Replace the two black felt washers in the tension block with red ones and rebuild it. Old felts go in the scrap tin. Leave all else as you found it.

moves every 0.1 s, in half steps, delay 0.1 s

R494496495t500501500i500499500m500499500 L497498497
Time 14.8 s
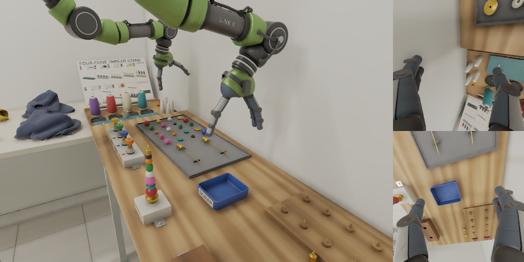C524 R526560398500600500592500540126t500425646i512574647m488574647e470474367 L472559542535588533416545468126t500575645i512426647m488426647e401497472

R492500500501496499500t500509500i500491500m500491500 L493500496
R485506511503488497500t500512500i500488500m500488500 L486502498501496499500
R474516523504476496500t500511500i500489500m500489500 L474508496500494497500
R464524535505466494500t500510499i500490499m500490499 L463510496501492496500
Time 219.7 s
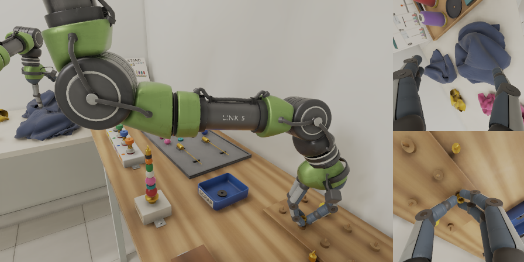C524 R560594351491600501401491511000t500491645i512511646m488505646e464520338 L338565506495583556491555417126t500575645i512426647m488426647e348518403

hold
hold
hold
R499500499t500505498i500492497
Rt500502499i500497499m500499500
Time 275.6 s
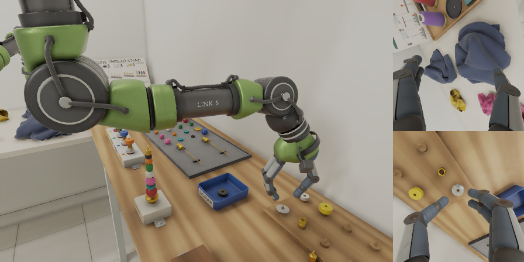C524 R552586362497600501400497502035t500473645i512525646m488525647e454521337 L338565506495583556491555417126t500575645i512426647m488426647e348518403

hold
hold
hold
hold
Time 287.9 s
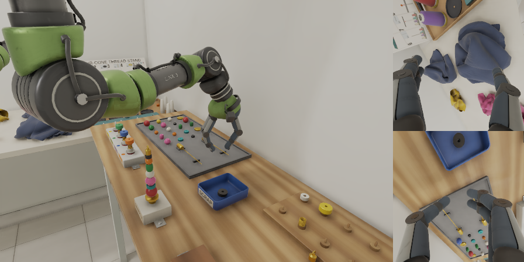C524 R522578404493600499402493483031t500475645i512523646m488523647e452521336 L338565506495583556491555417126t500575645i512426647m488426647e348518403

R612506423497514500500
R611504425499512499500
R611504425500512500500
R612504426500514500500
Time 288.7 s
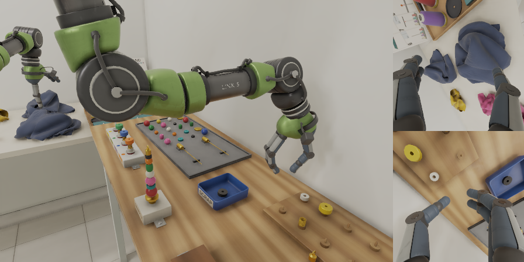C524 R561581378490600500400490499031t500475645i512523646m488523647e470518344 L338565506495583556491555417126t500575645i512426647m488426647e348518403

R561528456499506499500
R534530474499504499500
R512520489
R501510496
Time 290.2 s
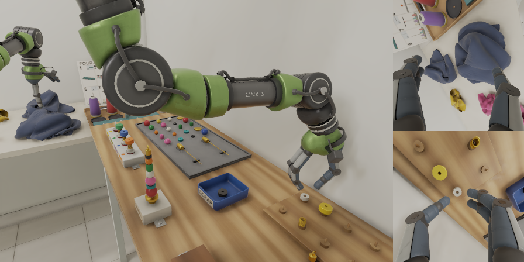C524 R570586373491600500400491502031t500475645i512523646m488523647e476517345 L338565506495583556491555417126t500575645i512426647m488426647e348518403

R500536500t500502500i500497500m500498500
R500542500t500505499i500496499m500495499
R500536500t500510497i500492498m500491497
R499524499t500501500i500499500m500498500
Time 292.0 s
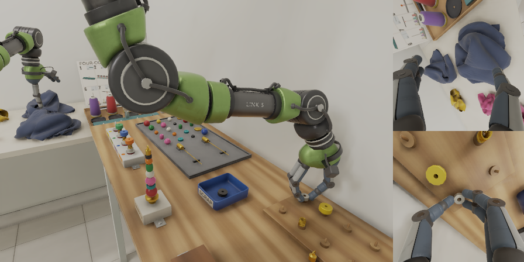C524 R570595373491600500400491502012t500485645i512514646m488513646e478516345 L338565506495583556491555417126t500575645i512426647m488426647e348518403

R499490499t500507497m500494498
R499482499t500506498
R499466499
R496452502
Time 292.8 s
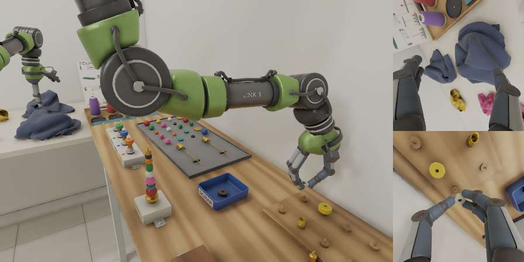C524 R566585375491600500400491501011t500486644i512514645m488513646e472518344 L338565506495583556491555417126t500575645i512426647m488426647e348518403

R393486568501488501500
R388490571501488501500
R386492573501486501500
R388492571500486500500
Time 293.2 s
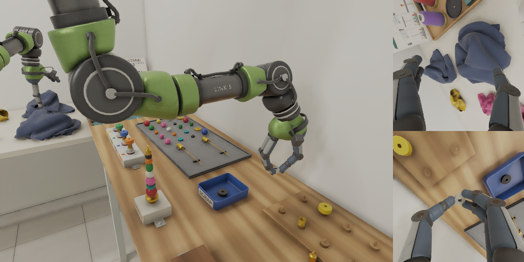C524 R548582387491600499401491494011t500486644i512514645m488513646e460520342 L338565506495583556491555417126t500575645i512426647m488426647e348518403

R388492571501486501500
R388492571501488501500
R388492571501488501500
R389492573501488501500
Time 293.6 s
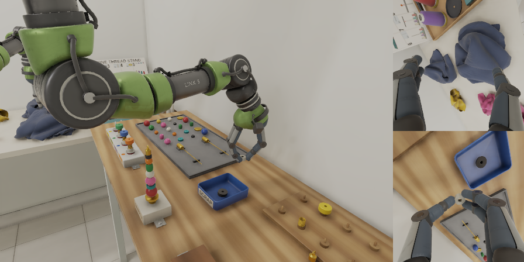C524 R529581400492600499401492486011t500486644i512514645m488513646e453521338 L338565506495583556491555417126t500575645i512426647m488426647e348518403

R389492573500486503500
R389492573500486503500
R388492571501486501500
R388492571501486501500
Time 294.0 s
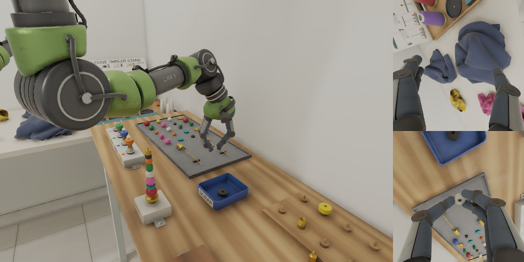C524 R509579413492600498403491478011t500486644i512514645m488513646e451521336 L338565506495583556491555417126t500575645i512426647m488426647e348518403

R388492571501488501500
R389492573501488501500
R389492573501488501500
R389490573500486503500
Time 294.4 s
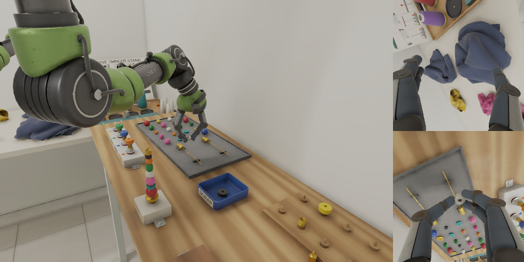C524 R489578425492600497405492470011t500486644i512514645m488513646e452521340 L338565506495583556491555417126t500575645i512426647m488426647e348518403

R389490570500486503500
R388490571501486501500
R388492571501486501500
R388492571500488500500
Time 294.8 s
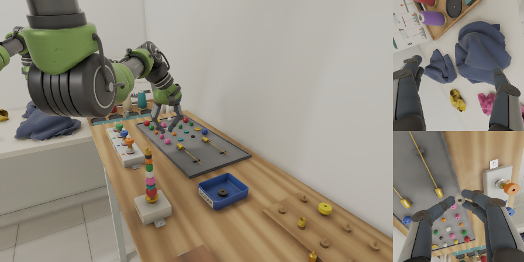C524 R470577438492600497408491462011t500486644i512514645m488513646e452520348 L338565506495583556491555417126t500575645i512426647m488426647e348518403

R391490571499488501500
R389490570500488503500
R389492573501486501500
R388492571501486501500
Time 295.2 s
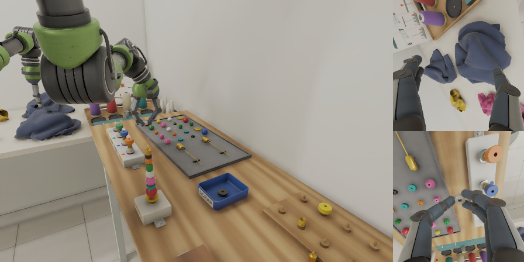C524 R450576451492600496411491456011t500486644i512514645m488513646e448517361 L338565506495583556491555417126t500575645i512426647m488426647e348518403

R389492570501486501500
R392494570501488501500
R399502565501488501500
R411512557501490501500
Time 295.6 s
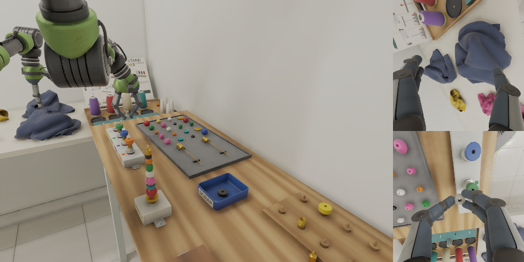C524 R431575464493600495415491449011t500486644i512514645m488513646e440511375 L338565506495583556491555417126t500575645i512426647m488426647e348518403

R440522537501492501500
R467526519
R489520503
R497510500
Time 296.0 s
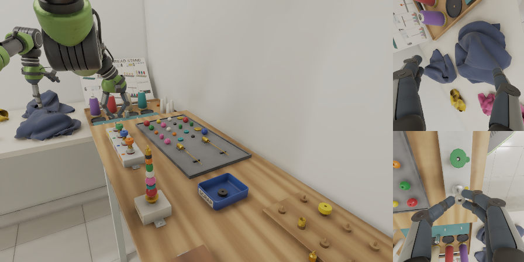C524 R420579471493600495417491445011t500486644i512514645m488513646e436507382 L337566506495583556491555417126t500575645i512426647m488426647e348518403

hold
hold
hold
Rt500505499i500494498m500493498
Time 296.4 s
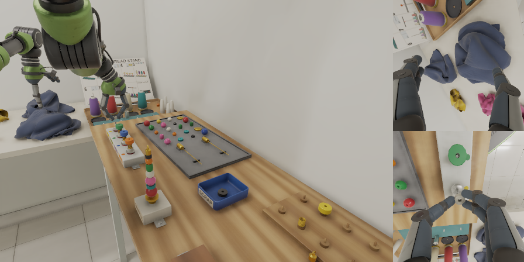C524 R420580471492600496417491445011t500486644i512514645m488513646e436507382 L338565506495583556491555417126t500575645i512426647m488426647e348518403

hold
R504498496
hold
Rt500507498
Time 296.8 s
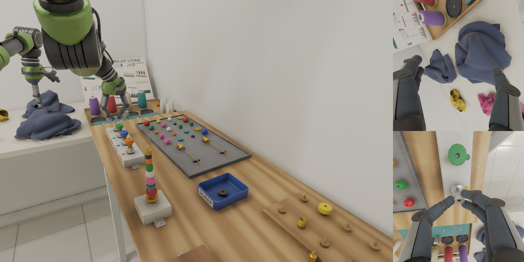C524 R420580471492600496417491445011t500485645i512513645m488512646e436507382 L338565506495583556491555417126t500575645i512426647m488426647e348518403

hold
hold
R500506497
R500514497
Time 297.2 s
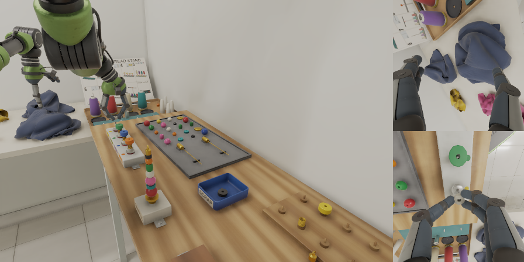C524 R420580470492600496417491445011t500485645i512513645m488512646e436507382 L338565506495583556491555417126t500575645i512426647m488426647e348518403

R500518497
R503520497
R503524497500500500500
R503532497
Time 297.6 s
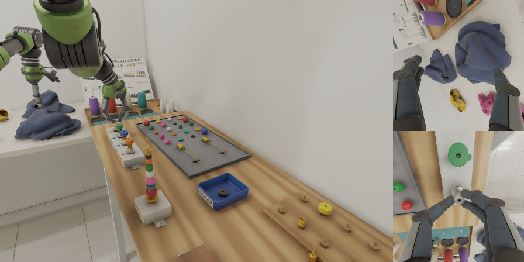C524 R420584470492600495417491445011t500485645i512513645m488512646e436507383 L338565506495583556491555417126t500575645i512426647m488426647e348518403

R500532497
R500530497t500506498i500497499m500495498
Rt500505498i500498499m500496498
R501508496
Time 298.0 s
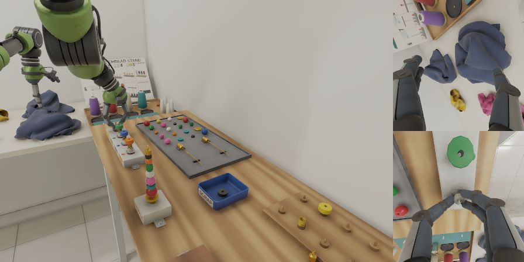C524 R420589471492600495417491445011t500485645i512513645m488512646e435506385 L338565506495583556491555417126t500575645i512426647m488426647e348518403

hold
hold
hold
R500500497t500503499i500498500m500497499
Rt500501500i500499500m500499500
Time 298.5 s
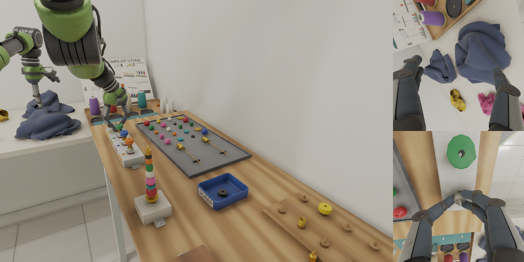C524 R420590470492600495417491445012t500485645i512513645m488513646e435506385 L338565506495583556491555417126t500575645i512426647m488426647e348518403

Rt500499500i500501500m500501500
R503498497t500498500i500502500m500502500
R503490497t500497500i500504500m500504500
R503478497
R500454497i500502500
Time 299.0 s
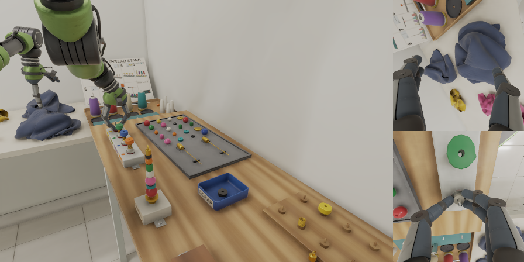C524 R420589470492600495417491445017t500482645i512516646m488515646e436506384 L338565506495583556491555417126t500575645i512426647m488426647e348518403

R504434496t500498500i500501500m500502500
R516428485500502500500i500502501m500502501
R532434470500504500500m500502501
R559456446500508500500
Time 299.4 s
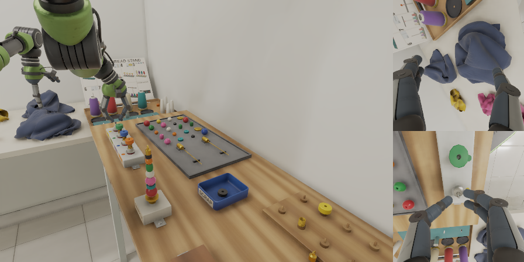C524 R422579469492600496417491445021t500480646i512518646m488518646e438509379 L338565506495583556491555417126t500575645i512426647m488426647e348518403

R582476426500512500500i500501500m500501500
R600494412499514501500i500501500
R604500408499516501500
R605500407499516499500
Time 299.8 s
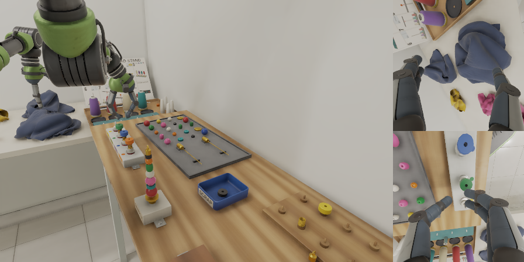C524 R436574457491600496413491451023t500480646i512519646m488519647e445516364 L338565506495583556491555417126t500575645i512426647m488426647e348518403

R605500407499516499500
R605502407499514499500
R605504407500514500500
R604504408500514500500
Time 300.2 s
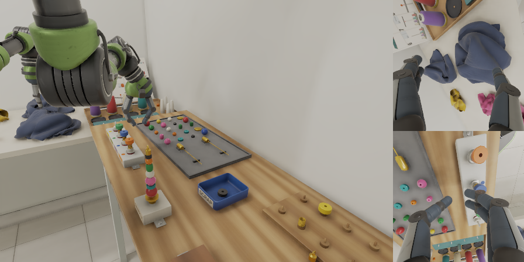C524 R454575442491600497409490459023t500480646i512519646m488519646e450520348 L338565506495583556491555417126t500575645i512426647m488426647e348518403

R604504408499516499500
R604504408500516497500
R605506407500514497500
R604506408500514497500
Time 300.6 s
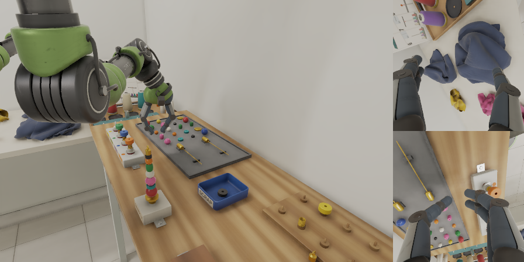C524 R473575426491600497406491468023t500479646i512519646m488519646e451521334 L338565506495583556491555417126t500575645i512426647m488426647e348518403

R603506407499514499500
R603504407500516500500
R604504408500516500500
R604504408499516499500
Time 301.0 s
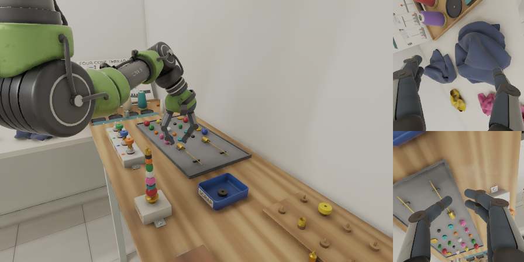C524 R491576410490600498403490477023t500479646i512519646m488519646e447520326 L338565506495583556491555417126t500575645i512426647m488426647e348518403

R604506408500514497500
R604506408500514497500
R604506408500514497500
R604506408499516499500
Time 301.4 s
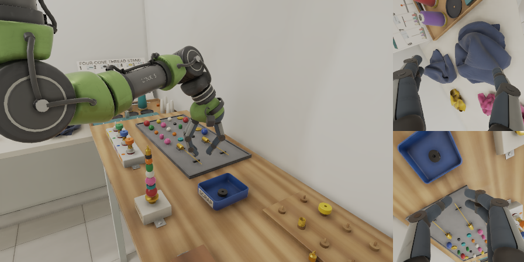C524 R509577394490600499402490485023t500479646i512519646m488519646e442520326 L338565506495583556491555417126t500575645i512426647m488426647e348518403

R604506408499516499500
R606504409499516499500
R607504408499514499500
R607504408499514499500
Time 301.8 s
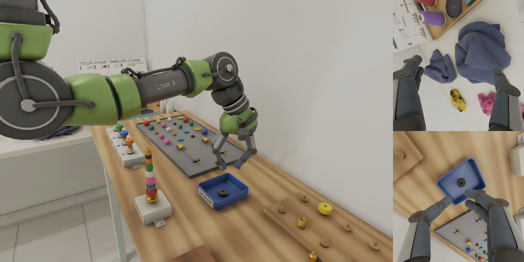C524 R527579379490600500401490495023t500479646i512519646m488519646e444520331 L338565506495583556491555417126t500575645i512426647m488426647e348518403

R607506408499514499500
R606506409499514499500
R603506410499514499500
R597512415500514497500
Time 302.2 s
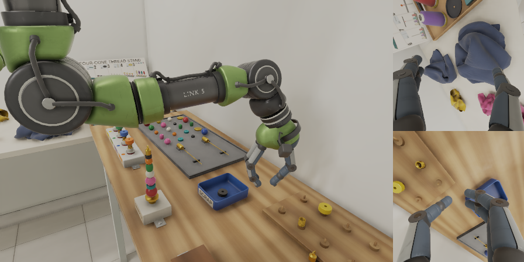C524 R546580363490599500401490503023t500479646i512519646m488519646e453521337 L338565506495583556491555417126t500575645i512426647m488426647e348518403

R585520423500512497500
R559528446499510499500
R534530468
R512524487
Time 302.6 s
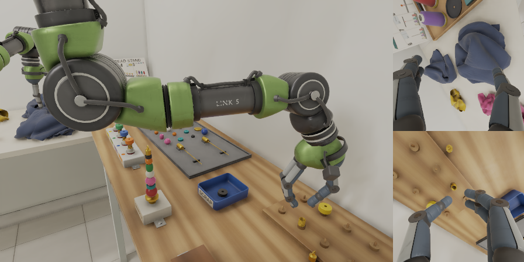C524 R559584351490600501401490510023t500479646i512519646m488519646e463520338 L338565506495583556491555417126t500575645i512426647m488426647e348518403

hold
hold
hold
hold
